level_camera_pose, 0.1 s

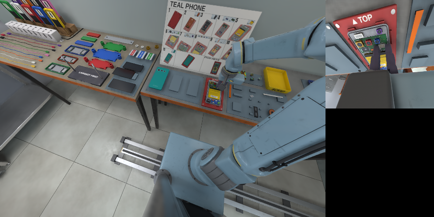R 302 460 376, 0 100 0, 95 0 -30, 12. Base. Camera 1310, 0 89 46, 100 0 0
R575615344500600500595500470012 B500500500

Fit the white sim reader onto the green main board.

R575617344499600500595501470000
